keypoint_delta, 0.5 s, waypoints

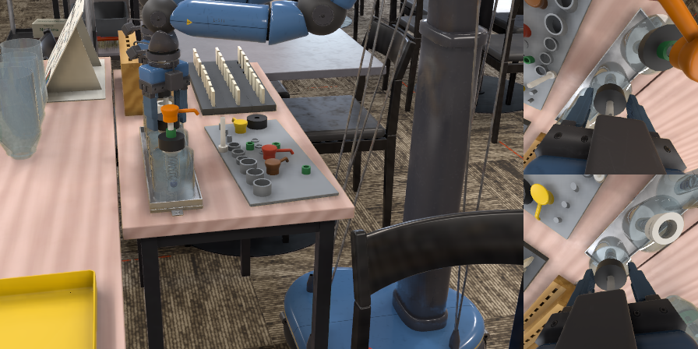R -239 559 1650, 0 100 0, -39 0 -92, 61. L -198 560 1447, 0 100 0, -75 0 -66, 62. Base. Camera 697, 0 43 90, 100 -1 0

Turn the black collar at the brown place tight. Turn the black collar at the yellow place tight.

R500500500450499504548500495 L500500500543500475458500526 B500500500
